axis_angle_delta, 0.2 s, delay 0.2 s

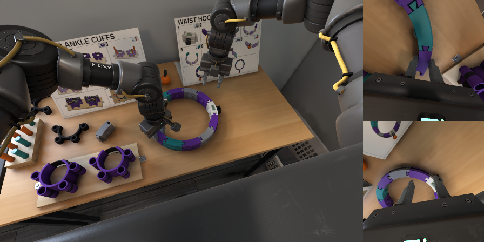R 581 -281 130, 0 0 -100, -50 -87 0, 48. L 448 -19 50, 0 0 -100, -51 86 0, 28. Head -16 58. Camera 116 -19 662, 51 -14 -85, -27 -96 0

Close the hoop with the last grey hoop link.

right position: 0.0 0.0 0.0
left position: 0.0 0.0 0.2; rotation: 0.41 -0.91 0.11 0.1; gripper: 4.8
head: 0.0 -0.1
